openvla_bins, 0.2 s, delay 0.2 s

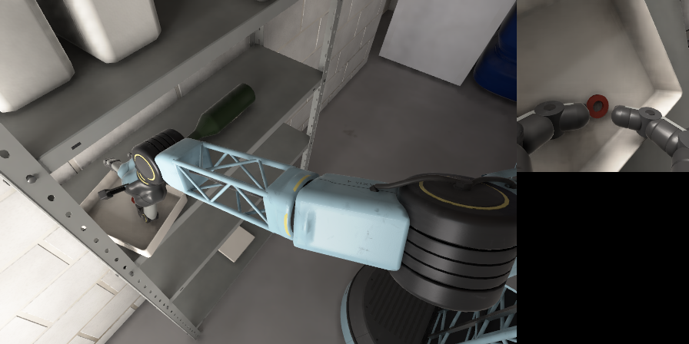R -317 61 791, -50 33 80, -42 -90 10, 21, tips 0 -26 158, 30 106 171, 0 19 161, -30 107 170. Camera 701, 0 -59 -81

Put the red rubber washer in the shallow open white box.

128 128 128 128 128 128 66 128 127 129 128 134 124 128 128 128 128 132 125
